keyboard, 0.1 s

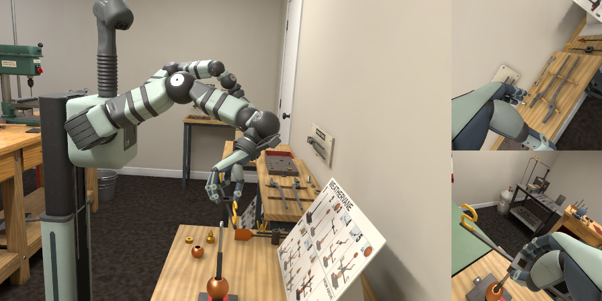R 17 292 763, 5 93 -36, -99 -1 -15, 24, tips 13 21 104, 20 58 105, 5 58 105, -9 36 47. L 106 237 1537, -1 100 0, -98 -1 22, 81, tips 13 10 103, 18 -89 104, 3 -89 105, -11 -90 102. Base. Camera 582, 1 23 97, 100 -5 0

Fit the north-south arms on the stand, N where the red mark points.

R> a2 f1 s2 e3 x14
